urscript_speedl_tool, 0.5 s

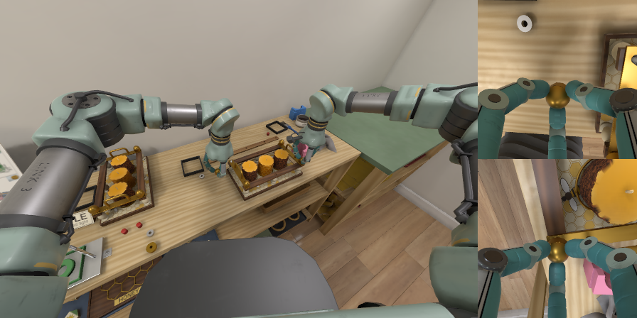R 258 452 453, 0 100 0, 22 0 98, 17, tips 0 -16 146, 15 9 146, -14 8 146. L -81 462 396, -15 99 0, 59 9 81, 20, tips 0 18 146, 15 -9 146, -15 -9 145. Base. Head -4 45. Camera 553, 0 71 70, 100 0 0

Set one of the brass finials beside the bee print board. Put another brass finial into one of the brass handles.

speedl(in_tool([0.000, 0.000, 0.000, 0.00, 0.00, 0.00]), a=5) # right
rq_move(251) # right
set_thumb([0.000, 0.000, 0.000]) # right
set_index([0.000, 0.000, 0.000]) # right
set_middle([0.000, 0.000, 0.000]) # right
speedl(in_tool([-0.015, -0.008, 0.114, 0.03, 0.02, -0.23]), a=5) # left
rq_move(247) # left
set_thumb([0.000, 0.000, 0.000]) # left
set_index([0.000, 0.000, 0.000]) # left
set_middle([0.000, 0.000, 0.000]) # left
set_base([0.000, 0.000, 0.000])
set_head([0.00, 0.00])
